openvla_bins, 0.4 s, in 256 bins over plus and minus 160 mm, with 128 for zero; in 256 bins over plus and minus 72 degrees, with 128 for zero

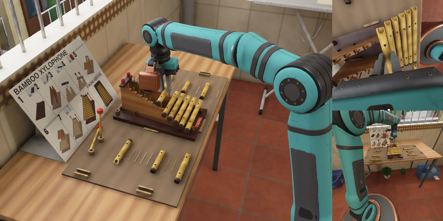R -1 -82 1305, 13 82 56, 93 8 -34, 17. Camera 1646, 0 -80 -60

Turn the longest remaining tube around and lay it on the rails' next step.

129 131 133 128 128 128 0
